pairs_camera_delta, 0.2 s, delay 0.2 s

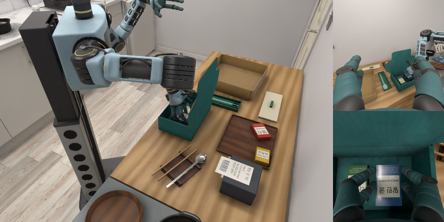R 87 25 1016, 40 82 41, -47 56 -68, 50, tips 19 -33 131, 19 33 131, -19 34 131, -19 -34 131. L 20 -490 1080, 62 56 -55, -78 44 -45, 112, tips 19 66 131, 19 -66 131, -19 -66 131, -19 66 131. Base. Camera 730, 0 -76 -65

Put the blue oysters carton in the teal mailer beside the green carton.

R: position x=+0 y=+15 z=+12 rotation rx=+0.2 ry=+0.0 rz=-0.1 grip=+1 index index_x=+0 index_y=+0 index_z=+0 middle middle_x=+0 middle_y=-16 middle_z=-3 ring ring_x=+0 ring_y=+15 ring_z=-2 | L: position x=+0 y=+0 z=+0 rotation rx=+0.0 ry=+0.1 rz=-0.1 | base forward=+0 left=+0 turn_left=+0.0
